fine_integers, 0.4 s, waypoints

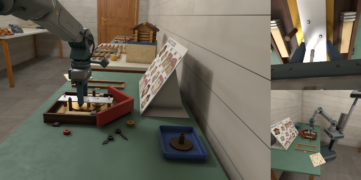R 549 52 878, 0 1 -100, -44 -90 -1, 50. Base. Camera 414 -680 1186, 41 84 -35, 91 -42 5
54947,5206,87838,-30514,7030,30,4960,0,0,0

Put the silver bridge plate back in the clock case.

54972,5216,87725,-30507,7046,3,6557,2,-3,1
